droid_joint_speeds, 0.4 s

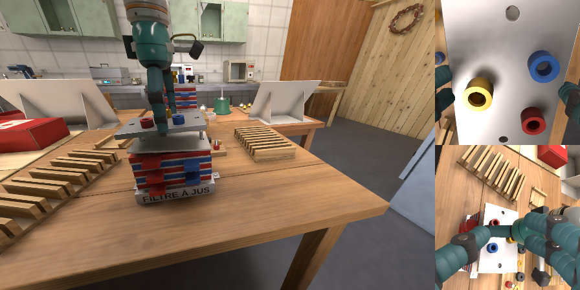R joints 115 41 -73 108 -64 42 -150, 331 178 353, -10 74 -67, 55 60 58, 30, tips 0 -24 145, 12 23 147, -12 23 146. L joints 110 83 -101 121 -78 72 -84, 394 269 172, 1 0 -100, -76 -64 0, 93, tips 0 55 146, 12 -55 147, -12 -55 148. Torso joints 472. Base. Head 28 27. Camera 189 43 253, 79 42 -45, 47 -88 0

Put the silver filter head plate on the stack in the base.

[0.00, 0.00, 0.00, 0.00, 0.00, 0.00, 0.00, 0.76, 0.000, 0.000, 0.000, 0.000, 0.000, 0.000, 0.000, 0.000, 0.000, -0.03, -0.13, -0.02, -0.12, -0.02, 0.05, 0.01, 0.38, 0.000, 0.000, 0.000, 0.000, 0.000, 0.000, 0.000, 0.000, 0.000, 0.000, 0.000, 0.000, 0.000, 0.00, 0.00]
